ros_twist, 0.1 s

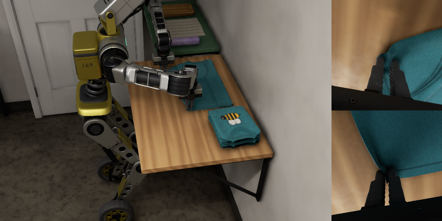R 385 -161 14, 1 0 -100, 100 0 1, 8. L 310 151 14, 0 0 -100, 100 0 0, 11. Base. Camera 36 -1584 1186, 13 76 -63, 99 -17 0

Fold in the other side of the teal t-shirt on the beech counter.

right_twist: {linear: {x: 0.012, y: 0.000, z: 0.000}, angular: {x: 0.01, y: 0.07, z: 0.00}}
right_gripper: {position: 0.005}
left_twist: {linear: {x: 0.009, y: -0.001, z: 0.000}, angular: {x: 0.07, y: -0.09, z: -0.04}}
left_gripper: {position: 0.008}
cmd_vel: {linear: {x: 0.000, y: 0.000}, angular: {z: 0.00}}
